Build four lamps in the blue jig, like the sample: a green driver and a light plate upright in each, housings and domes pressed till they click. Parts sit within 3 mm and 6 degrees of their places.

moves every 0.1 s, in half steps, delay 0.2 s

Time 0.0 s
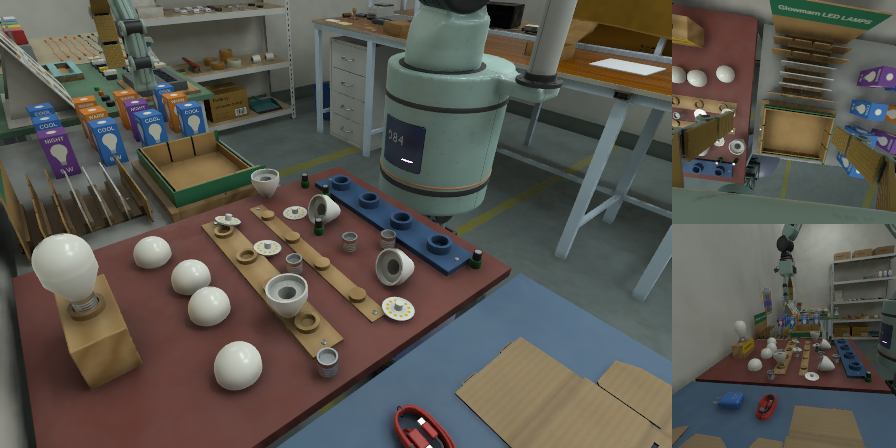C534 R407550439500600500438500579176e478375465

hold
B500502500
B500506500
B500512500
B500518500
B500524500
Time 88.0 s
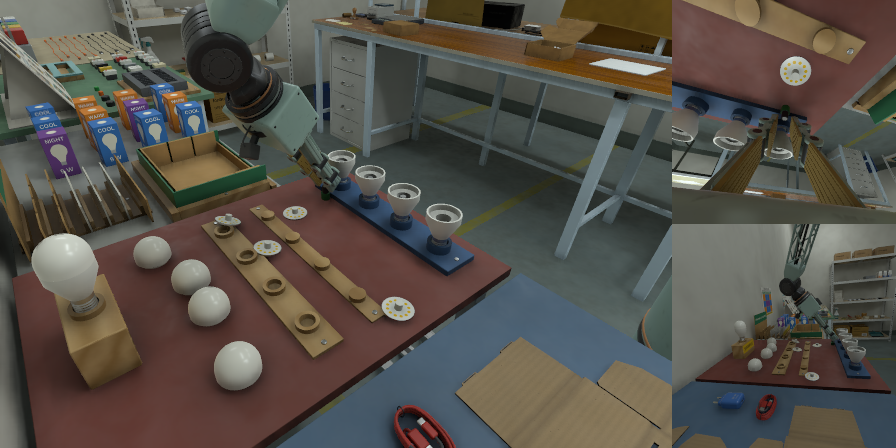C534 R494597433540580545425500566019e539441380

hold
R494484493500500500496
R489464483
R488440470
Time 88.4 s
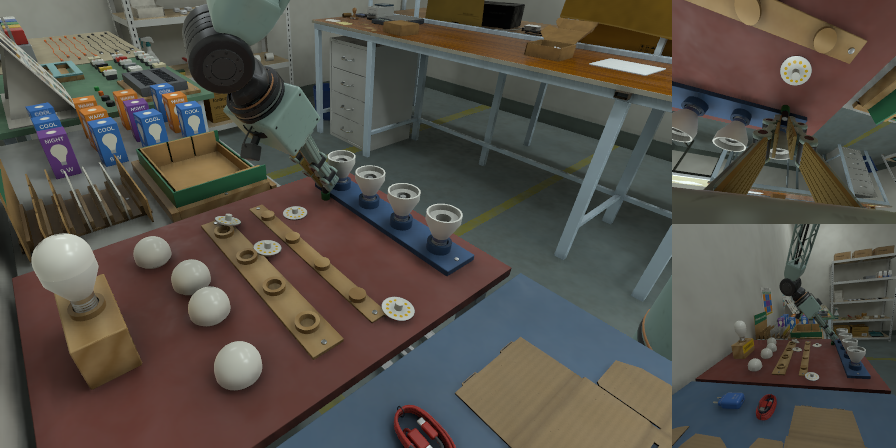C534 R494596432539580545425500566013e539441380

R496428460
R514422445
R537428435498502499500
R562448431
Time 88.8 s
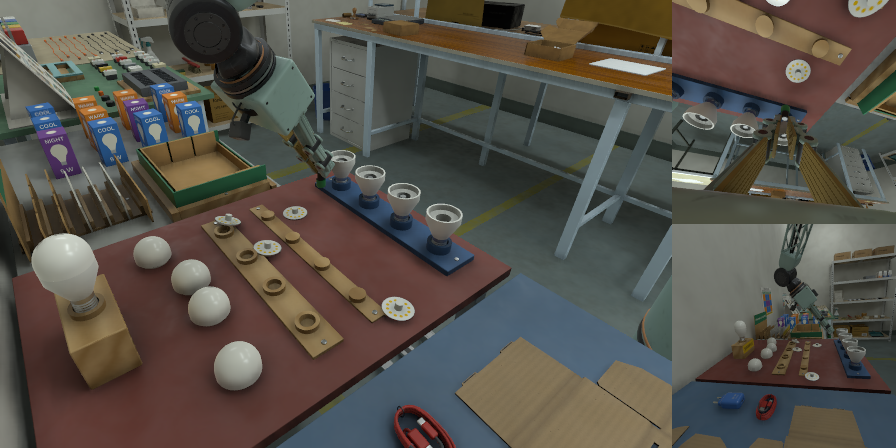C534 R494582424538580545425499566013e545432373

R580466434
R590484438
R595490440
R597496440
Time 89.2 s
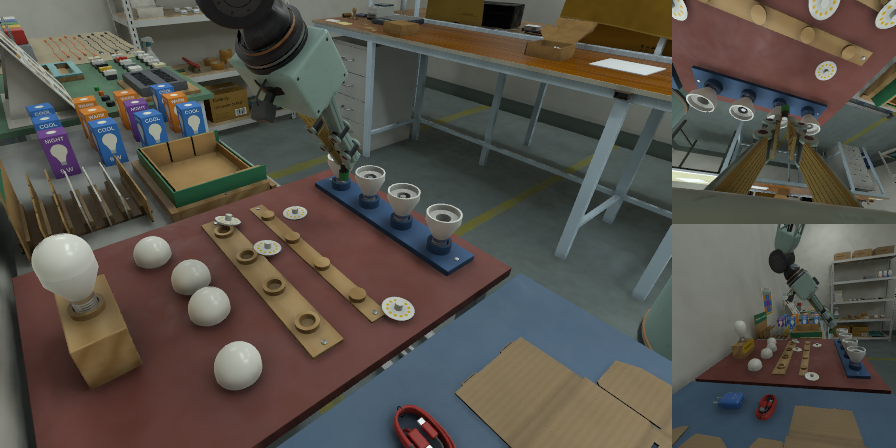C534 R506574411537581546424498565013e554421366

R597496440
R597498440
R595500441
R584504448
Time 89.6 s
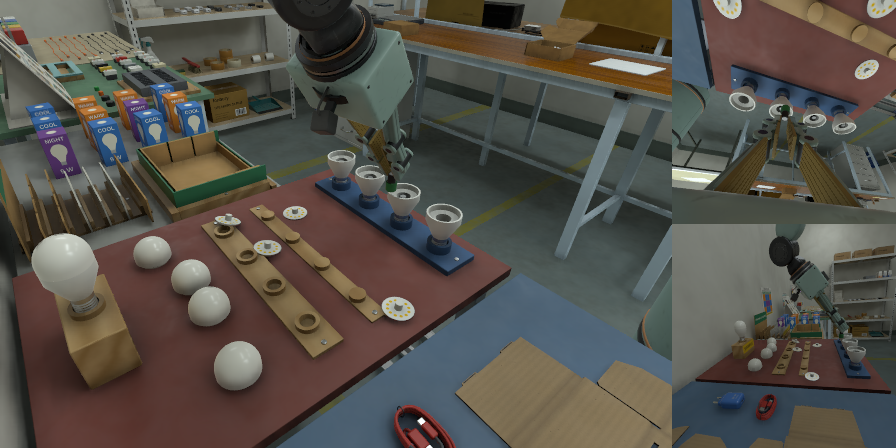C534 R528572397537581546424498565013e567409357

R567510457
R544514474
R522516487
R508512496
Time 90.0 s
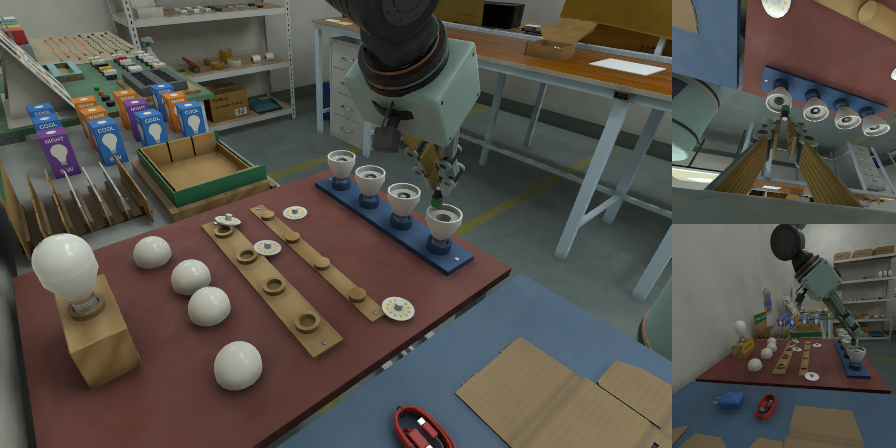C534 R542574388538580546424498565013e572405352

hold
hold
hold
R501512498
